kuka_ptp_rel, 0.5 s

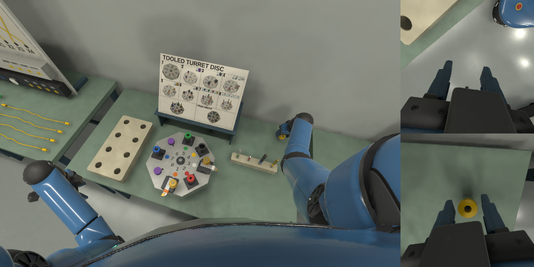R joints 42 31 46 8 -63 -30, 523 -576 852, 25 -7 -96, -25 -97 0, 48. L joints 35 3 110 0 -112 -111, 375 424 972, 0 0 -100, -97 -25 0, 52. Torso joints 807. Base. Head -11 58. Camera 98 -14 1718, 52 -10 -85, -20 -98 0

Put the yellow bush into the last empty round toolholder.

R: PTP_REL {A1 -0.19, A2 -1.16, A3 3.21, A4 -0.19, A5 -1.99, A6 0.51}
R: GRIP(22.4)
L: PTP_REL {A1 0.05, A2 0.00, A3 -0.01, A4 0.02, A5 0.01, A6 -0.04}
